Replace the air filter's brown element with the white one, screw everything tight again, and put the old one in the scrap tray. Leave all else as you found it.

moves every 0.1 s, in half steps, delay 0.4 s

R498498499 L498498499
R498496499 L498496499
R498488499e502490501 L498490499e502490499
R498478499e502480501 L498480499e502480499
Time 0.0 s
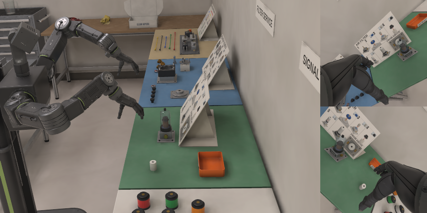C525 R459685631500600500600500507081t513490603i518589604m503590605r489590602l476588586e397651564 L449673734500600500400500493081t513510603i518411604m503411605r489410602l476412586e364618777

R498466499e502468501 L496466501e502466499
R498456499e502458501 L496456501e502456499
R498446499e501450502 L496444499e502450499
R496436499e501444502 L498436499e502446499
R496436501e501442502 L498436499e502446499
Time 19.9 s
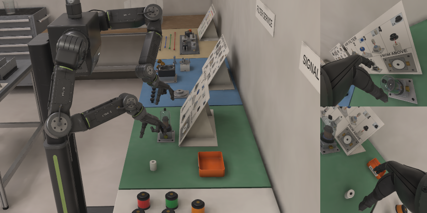C525 R483702618500600500597500524081t513489603i520589604m505590605r492534556l482533550e396663573 L497695690500600500417500445080t513507604i520415606m505413605r492466555l482467550e487598729

Lt500501500
hold
hold
L496512502500502500500t500499500m500501500
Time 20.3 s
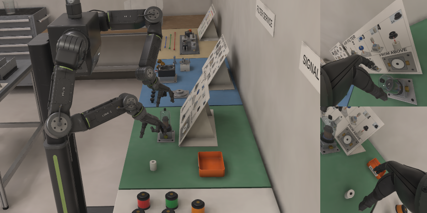C525 R483702618500600500597500524081t513489603i520589604m505590605r492534556l482533550e396663573 L497698690500600500417501444078t513506605i520415606m505415605r492466556l482467550e487601728

L496526502500506500500t500493502i500502501m500504501r500500499
L494540504500514500500t500498500i500500499m500502500r499500500
L496546504498524500500t500496500i500502500m500505500r499500500
L496550502498530500500i500502499r500500501e498538508
L498550502500534500500t500495500i500507500m500506500e496544518
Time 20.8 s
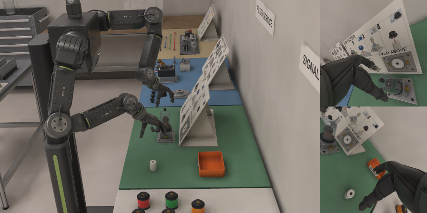C525 R483702618500600500597500524081t513489603i520589604m505590605r492534556l482533550e396663573 L497699690500600500417500445079t513506604i520415606m505415605r492466556l482467550e487601728

L498548502500532500500t500491500i500511500m500510500e495548526
L498540502500530500500t500490500i500512500m500512500e493544534
L498526502t500490500i500511500m500512500e493536528
L498512502t500492500i500504500m500505500e496516516
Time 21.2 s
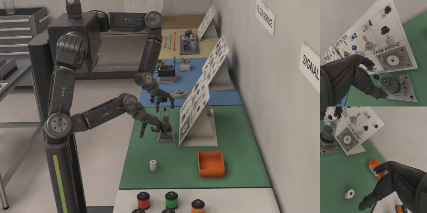C525 R483702618500600500597500524081t513489603i520589604m505590605r492534556l482533550e396663573 L496707690500600500410500456070t513501605i520418605m505420605r491466556l482467550e487606728

Lt500502500i500499500m500499500
Lt500489499i500505500m500506499r500500498l500500499
Lt501477496i499512499m500513497l500500498
Lt502468492i499518497m500518495r500500497
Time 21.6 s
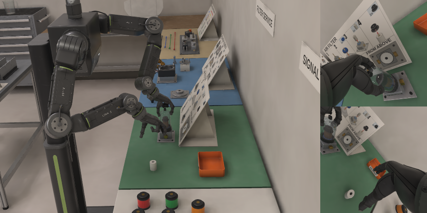C525 R483702618500600500597500524081t513489603i520589604m505590605r492534556l482533550e396663573 L497713690500600500404500471048t513492605i520431605m505431606r492466556l482467550e486614732

L498500502500494500500l501500498e498510504
L498500502500480500500t502467491i498519497m499519495r500500498l501500498e496518506
L498500502500460500500i498518497r500500498
L498500502500436500500t503469492i498517497m499518495r500500498l500500498e496530484
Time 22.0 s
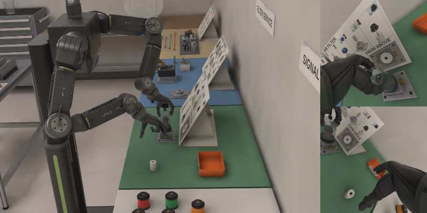C525 R483702618500600500597500524081t513489603i520589604m505590605r492534556l482533550e396663573 L496713690500600500404500471046t513490605i520431606m505431605r492466554l482467549e486614733

L496500504500410500500t505473493i498514497m499516496r500500498l500500498e503508448
R498498502 L496500504500386500500t510477496i497511498m499514497r500500498e504496426
L496498504500370500500t512482498i496508499m499511498r500500498l500500498e504486416
L496498502500362500500t512486499i496506500m499509499r500500498e500490428
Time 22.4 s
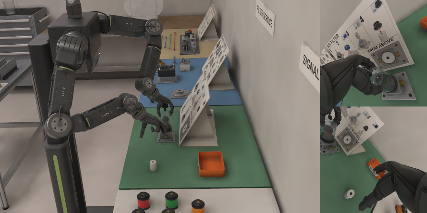C525 R483702618500600500597500523081t513489603i520589604m505590605r492534556l482533550e396663573 L497713690500600500409500458045t509490605i521433605m506432605r492467552l483467547e485616733

L496498500500362500500t507486499r500499498l500499499e497498448
L498498500500362500500t502483498i498508499l500499499e497506464
L500500500500362500500t500476496i499512498m501511497e496512482
L500500500500362500500t500469493i499515497m501514496r499499499l500499499e496518500
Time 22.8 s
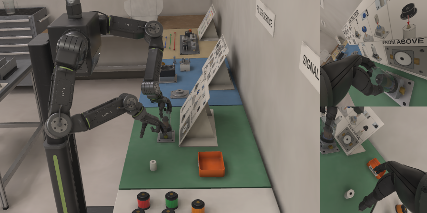C525 R483702617500600500597500524081t513489603i520589604m505590605r492534556l482533550e396663573 L497714691500600500453500412046t513491605i521433605m504433605r492467549l482467544e486617723

L500498500500362500500t501468492
L500498502498362500500m500515496
L500500502498362500500t502471493r500499499
L500500504498364500500t502472494i497514498m501514496e497516568
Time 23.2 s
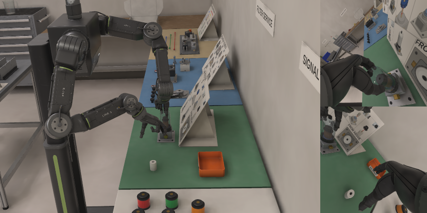C525 R483702618500600500597500524081t513489603i520589604m505590605r492534556l482533550e396664573 L496713690500600500532500405045t515491605i520433605m504433605r492466548l482466543e485617716

L500500504500364500500t502475495i497513498m501513497r500499500
L500498504500364500500t502478496i498511498m501511497r500499500e488510596
L500498504498362500500t501480497i498510499m501510498
L500500504498362500500t501481497i498509499
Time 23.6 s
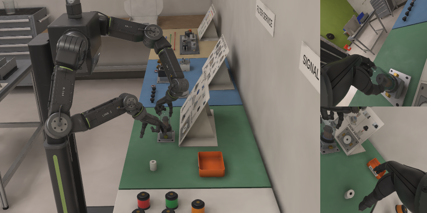C525 R483702618500600500597500524081t513489603i520589604m505590605r492534556l482533550e396663573 L496713690500600500591500458045t514490605i521433605m504433605r491465547l482465543e485621722

L498500504498362500500
L498498504498362500500t502480497i498510499
L498498504498362500500t502476496i499512499m500512497e474470587
L498500504498362500500t503473495i499513498m500513497
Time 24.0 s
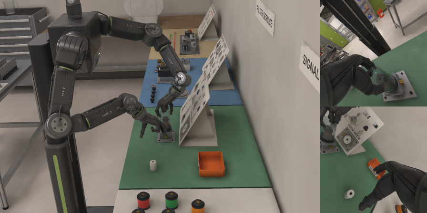C525 R483702618500600500597500524081t513489603i520589604m505590605r492534556l482533550e396663573 L496713690500600501593500536046t514491605i520433605m505433605r492464547l482465543e483623737

L496498502498370500500t503472494m500514496
L496498502498384498500i498513498
L496498500498398498500t503474495e518450478
L498498502498398498500
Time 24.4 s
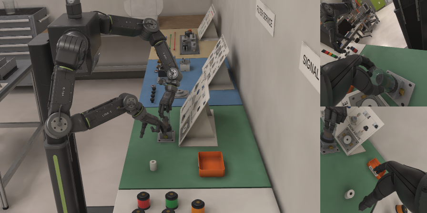C525 R483702618500600500597500524081t513489603i520589604m505590605r492534556l482533550e396663573 L497713690500600501538499593046t513491604i520433605m505433605r492464547l482465543e479620754

L498498502500386500500t505474495i498511498m500512497e496512506
L496498504502374500500t505475496i498509498m500511497e479556528
L496498504502366500500t504476497i498509499m500510498e463598537
L494500504504364502500t504477497i499508499m500509498
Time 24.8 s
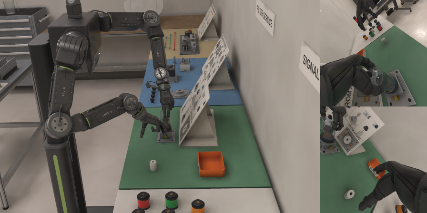C525 R483702618500600500597500524081t513489603i520589604m505590605r492534556l482533550e396663573 L497713690500600498471501596045t512492604i520434605m505434605r492464547l482465543e480610755

L494500504502362502500e480598482
L494500502502364500500t503477496i499510498m500510497e497580446
L492500496502366500500t502476496i498511498m500512497e544506383
L494500498502368500500t502474495i498513498m500513497e570438328
